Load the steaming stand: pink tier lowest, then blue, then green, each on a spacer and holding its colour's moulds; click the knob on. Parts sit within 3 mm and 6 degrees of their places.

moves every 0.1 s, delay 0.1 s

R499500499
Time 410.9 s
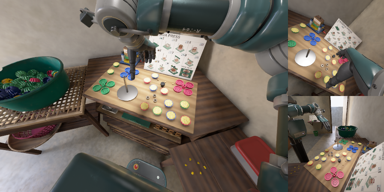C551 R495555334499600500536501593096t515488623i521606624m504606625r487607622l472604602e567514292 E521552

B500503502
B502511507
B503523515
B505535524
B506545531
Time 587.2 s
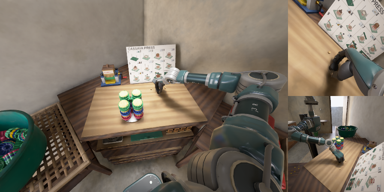C546 R528624390499600499470500595028t515524625i524567626m506568625r490540566l479539560e595551313 E472546

Rt501511497i499495498m500497498r500500499l500500499
Rt502522494i498491497m500492497r500500497l500500497
Rt503528490i498487495m500488495
R499498498t503526491i498486496r500500497
R498491497t503526491i498485495m499487495r500500497l501501497
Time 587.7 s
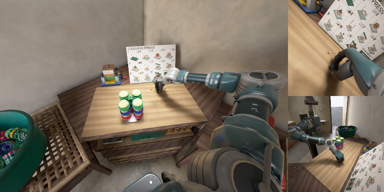C546 R528624390499600499470500595024t515527624i524566625m506567625r490540563l479539557e595551312 E472546

R496483494
R488472487r500500497
R480464479500501499500r500500497l500500498
R473459473
R471459470500502500500r500501497l500500498
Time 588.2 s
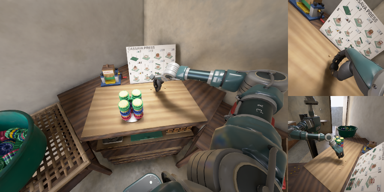C546 R523613384499600499470500596024t515527624i525565625m506567625r490540559l479540554e596549311 E472546

R470460469500502500500e495489504
R469461469500502500500e493485506
R469462468r499501499l500501499
R469462468499502500500
R469463467499502500500
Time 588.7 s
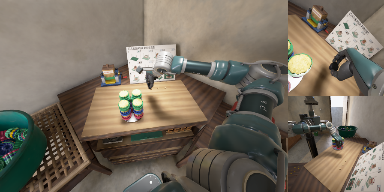C546 R508593369499600500473500596024t515527624i525565625m506567625r490541557l479540552e594543314 E472546

R467465466500502500500r500502499l500501499
R465470465
R463475464500501500500
R463484464499502500500e468477515
R464494465e466478514
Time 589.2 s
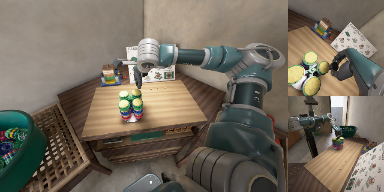C545 R491578352499600500476500597024t515527624i525565625m506567625r490543556l478542551e583534321 E472546

R472503473
R482509482
R492510492
R497509496
hold
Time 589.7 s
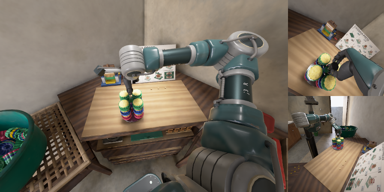C545 R482580343499600499477501597024t515527624i525565625m506567625r490543556l478542551e571528326 E472546

hold
hold
R498501498t503530488i497483494m500485494
R498503497t504536485i496480493m500483493
R498507497t505537484i496479492m500482492
R499510498
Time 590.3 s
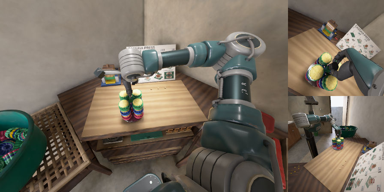C545 R481582343499600499477501597024t515527624i524565625m507567625r490543556l478542551e570529327 E472546

R500511499
R500509499
R500509498
R499509498
R499510499
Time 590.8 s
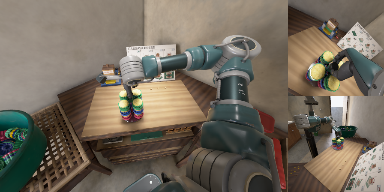C545 R481587343499600499477500597024t514527624i524565625m507567625r490543556l478542551e570531327 E472546

R499512499
R499515499
R500518499t505538483i497481493
hold
hold
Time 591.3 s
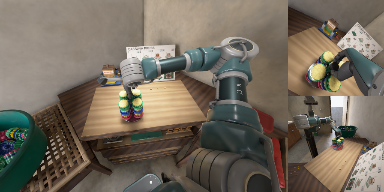C545 R480588344498600501477499597024t514527624i524564625m507566624r490543556l478542551e569532329 E472546

R500510499
R500504499
R500500499
R499497498500500499500
R499497498
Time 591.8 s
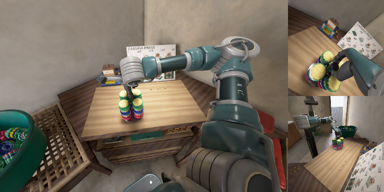C545 R481587343499600499477501597024t514527624i524564625m507567624r490543556l478542551e570532328 E472546

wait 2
Rt503520494i499490497m499491497
Rt500499500i500499500m500499500
Ri500501500m500501500
Rt500499500i499502500m500502500
Rt500499500i499502500m500502500
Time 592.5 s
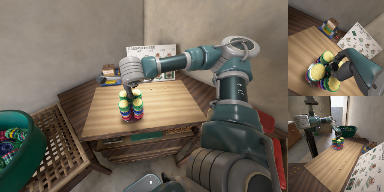C546 R481587343499600500478500597027t513524624i524566625m507568625r490543556l478542551e570531328 E472546

Rt500498500i500503500m500502500
Rt501494500i500506500m500506500r500499504l500499503
Rt501495500m500506500
Rt501497500i500504500m500503500r500498507l501498506
Rr500500504l500499504
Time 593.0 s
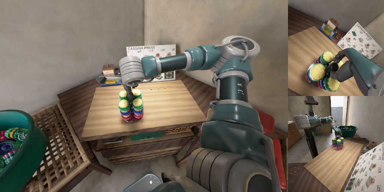C545 R481587343499600500477500597038t514520624i524572625m507574625r490542559l478541553e570531328 E472546

R501495498t501495500i500506500m499504500r500501503l500500503
R502486498t501492500i500509500m499507500r500500502l500500502
R509475497
R519468495t500496500i500504500e522492486
R533467493r500499501l501500501e535498479
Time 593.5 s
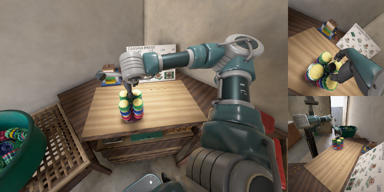C546 R482582342499600500477500597053t515513624i524581625m506581625r490541564l478540558e572530326 E472546

R545472491r500499501l501500501e546506472
R552481490r500500502e550518468
R553488489r500500501l500500501
R544494491r500500501
R530497493
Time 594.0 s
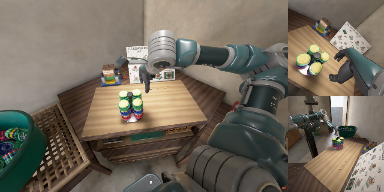C545 R504570339499600500477500597055t515512624i524582625m506582625r490541566l479539559e592534313 E472546

R515499496
R505500498
R501500499
hold
hold
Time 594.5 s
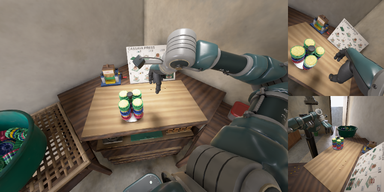C545 R513569337499600500477500597055t515512624i524582625m506582625r490540566l479539560e599540307 E472546

hold
hold
hold
hold
hold
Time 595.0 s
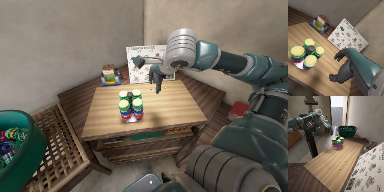C545 R513569337499600500477500597055t515512624i524582625m506582625r490540566l479539560e599540307 E472546

hold
hold
hold
hold
hold
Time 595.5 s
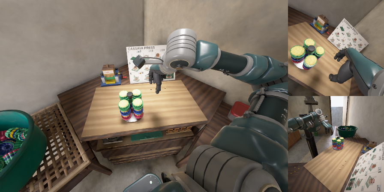C545 R513569337499600500477500597055t515512624i524582625m506582625r490540566l479539560e599540307 E472546

done
